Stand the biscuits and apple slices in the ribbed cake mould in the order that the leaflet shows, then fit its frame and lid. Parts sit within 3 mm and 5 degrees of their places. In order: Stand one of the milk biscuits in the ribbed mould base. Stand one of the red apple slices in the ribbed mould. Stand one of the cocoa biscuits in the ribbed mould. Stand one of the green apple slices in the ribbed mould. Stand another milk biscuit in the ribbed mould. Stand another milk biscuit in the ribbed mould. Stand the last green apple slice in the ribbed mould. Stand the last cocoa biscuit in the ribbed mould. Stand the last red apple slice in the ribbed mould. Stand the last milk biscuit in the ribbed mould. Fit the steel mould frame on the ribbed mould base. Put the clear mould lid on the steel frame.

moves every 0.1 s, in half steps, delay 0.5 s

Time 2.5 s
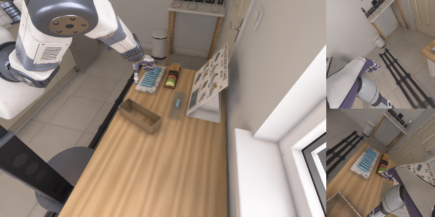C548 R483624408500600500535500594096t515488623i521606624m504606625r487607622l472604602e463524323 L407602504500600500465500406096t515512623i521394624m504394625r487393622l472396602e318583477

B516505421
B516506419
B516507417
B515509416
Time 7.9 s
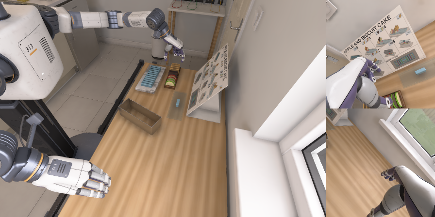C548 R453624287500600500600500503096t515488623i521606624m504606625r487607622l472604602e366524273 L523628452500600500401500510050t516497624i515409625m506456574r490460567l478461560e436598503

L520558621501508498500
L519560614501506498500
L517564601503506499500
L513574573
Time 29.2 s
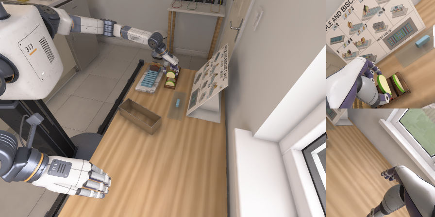C548 R453624287500600500600500503096t515488623i521606624m504606625r487607622l472604602e366524273 L520661468501600500403501524033t515486624i515421625m506456565r490459557l479460552e423612510

L432514549499504502500t500488499i501512499m500500499r499499499l500499500
L456536532t501489499i501511499
L474556518i501510499l500499499
L489556506t501491499i501509499e496504500
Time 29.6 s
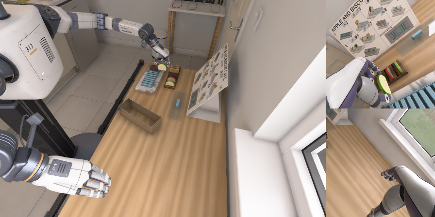C548 R453624287500600500600500503096t515488623i521606624m504606625r487607622l472604602e366524273 L505656480500600500403500526034t515487625i515420626m506455564r490458557l478459552e410606521

L497540503t501492499i501508499
L502518501t500492499m500500501r500500501l501501501
L500506500t500493499i501507499
L500500500t500492499m500500502
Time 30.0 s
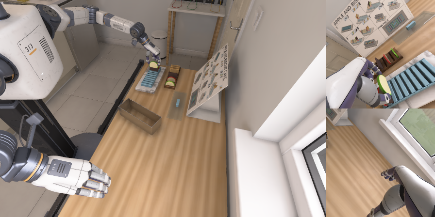C548 R453624287500600500600500503096t515488623i521606624m504606625r487607622l472604602e366524273 L492660488500600500404500528034t515487624i515421626m506455563r490457556l478458551e395600528

Lt500490499i500509499m500500501
Lt501488499i501511499
L500502500501500498500t501487499i501512499m500500499r500500499l500500499
L500506500
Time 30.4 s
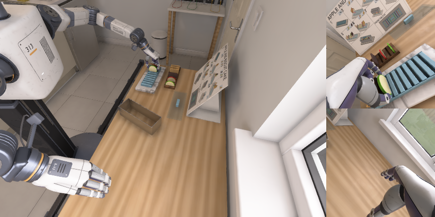C548 R453624287500600500600500503096t515488623i521606624m504606625r487607622l472604602e366524273 L492667489500600500404500528034t515487624i515421626m506455563r490457557l478458551e395601528

L500514500t501489499i501511499m500500498
L500518500
L500518500t500491499i500509499
L500516500t500494499i500507499
L500512500t500498500i500502500
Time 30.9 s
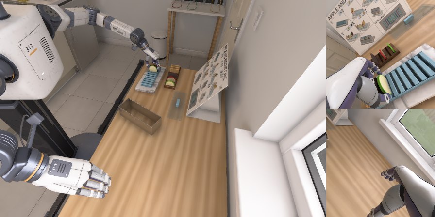C548 R453624287500600500600500503096t515488623i521606624m504606625r487607622l472604602e366524274 L492668489500600500404500528033t515487624i515421626m506455564r490457557l478459551e395602528

L500508500t500501500i500499500
L500504500t500503500i500497500
L500500500t500504500i500495500
L500488500t500511500i501488500m500501505r500501502l500500503
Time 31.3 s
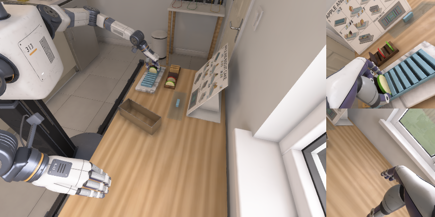C548 R453624287500600500600500503096t515488623i521606624m504606625r487607622l472604602e366524274 L492671489501600500404501528033t515487624i515421626m506455562r490458556l478459551e395603528

L500472500t500508500i500491500m500501506r500502506l500501503
L500448500m500500506r500500505l501502506
L504434501t500501500m500500506r500501503l501501504
L519436507m500500506r500500502l500500503
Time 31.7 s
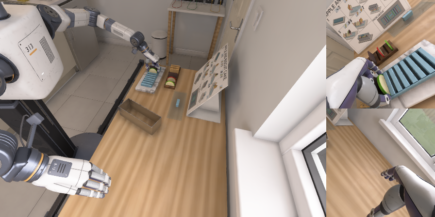C548 R453624287500600500600500503096t515488623i521606624m504606625r487607622l472604602e366524274 L492672489501600500404500528038t515489624i515418625m506455562r490458556l478459551e395603527

L537454516r500500502l500500502
L563478526500498500500r500500502
L585498535r500500502
L596510539499498502500r500500502l501500501
